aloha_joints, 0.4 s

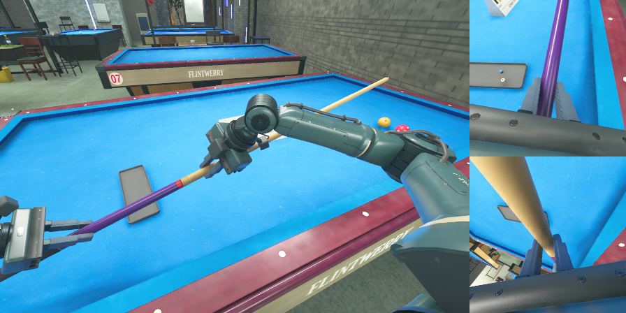R joints 72 53 -66 114 79 -66 -47, 494 -130 232, 38 47 -80, -86 -14 -49, 19. L joints 62 61 -76 95 -51 46 -86, 497 171 146, 19 -82 -54, -97 -7 -24, 23. Torso joints 373. Base. Head -24 36. Camera 110 -35 556, 74 -33 -59, -41 -91 0
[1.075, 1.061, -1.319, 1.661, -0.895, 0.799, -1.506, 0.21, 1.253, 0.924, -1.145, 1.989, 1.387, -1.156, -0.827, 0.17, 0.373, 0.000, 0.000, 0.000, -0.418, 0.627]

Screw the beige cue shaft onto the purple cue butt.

[0.953, 1.143, -1.274, 1.815, -0.953, 0.506, -1.665, 0.00, 1.323, 0.813, -1.155, 1.785, 1.604, -1.361, -0.759, 0.00, 0.374, 0.000, 0.000, 0.000, -0.416, 0.627]
